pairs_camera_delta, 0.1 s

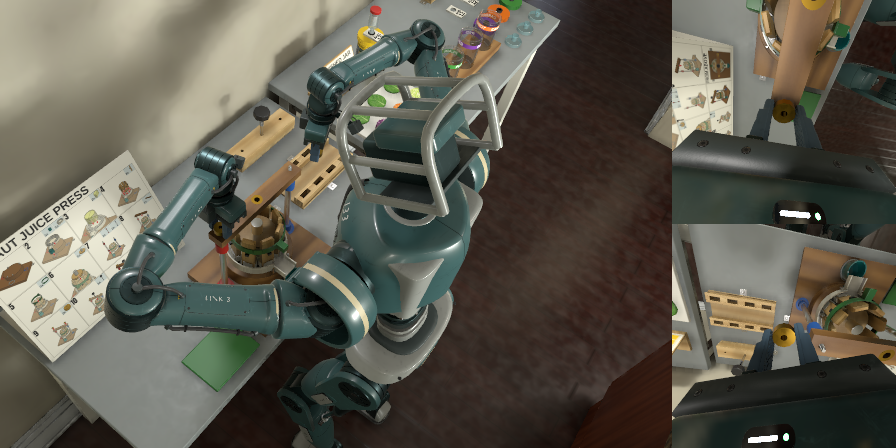R -45 -173 1442, -11 55 83, -25 79 -56, 29. L -247 8 1304, -11 56 82, 80 55 -26, 29. Base. Camera 1395, 11 -56 -82

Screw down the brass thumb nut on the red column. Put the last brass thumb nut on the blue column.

R: position x=-29 y=+9 z=-25 rotation rx=+2.3 ry=-11.8 rz=-17.3 grip=-11 | L: position x=+0 y=+1 z=+1 rotation rx=-3.3 ry=+15.8 rz=+24.5 grip=-10 | base forward=+0 left=+0 turn_left=+0.0
